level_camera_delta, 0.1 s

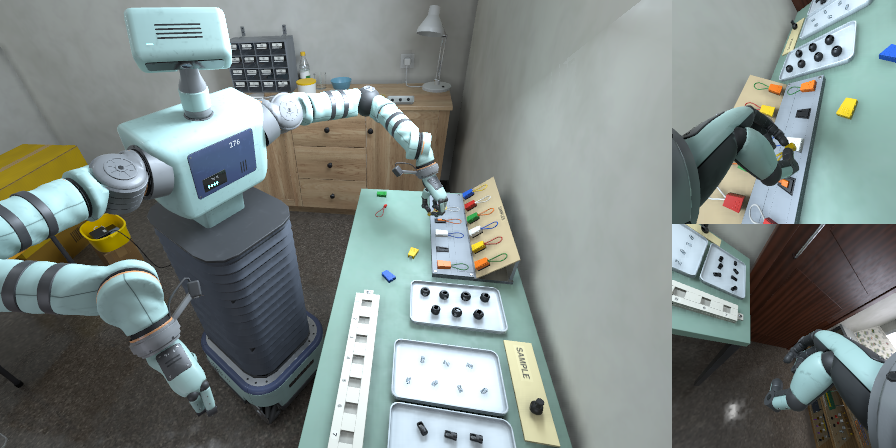R -237 525 248, 0 100 0, 64 0 -77, 16, tips 14 19 91, 14 60 92, 5 36 62. L 241 610 801, -7 100 3, -63 -6 78, 0, tips 14 -29 90, 16 -46 92, 5 -36 59. Base. Camera 688, -4 62 79, 100 6 0

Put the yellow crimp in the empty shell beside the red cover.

R500500500500500500501t500500500m500500500 L519501539502519502501t500498499i500502499m500500500 B500500500
